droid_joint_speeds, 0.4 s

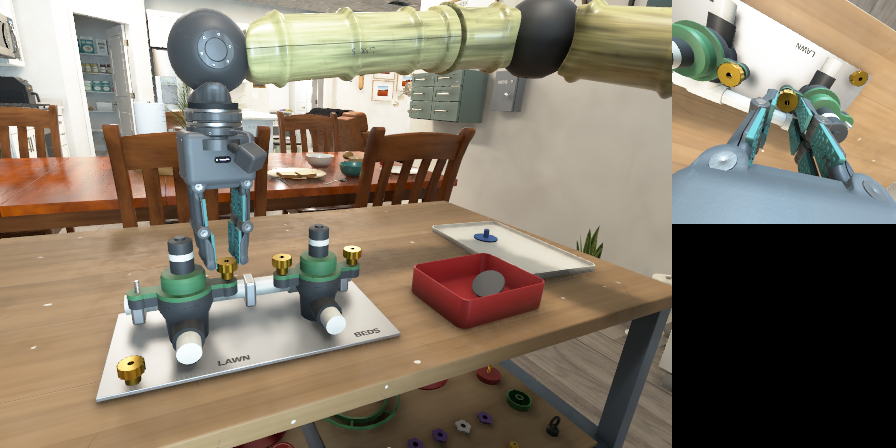R joints 101 -1 81 83 102 82 -94, 678 290 920, 0 0 -100, 6 100 0, 26. Torso joints 566. Camera 221 424 1105, 79 -53 -31, -55 -83 4

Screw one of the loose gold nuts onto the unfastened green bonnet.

[0.06, 0.02, -0.07, 0.05, 0.06, -0.07, 1.04, 0.83, 0.000]
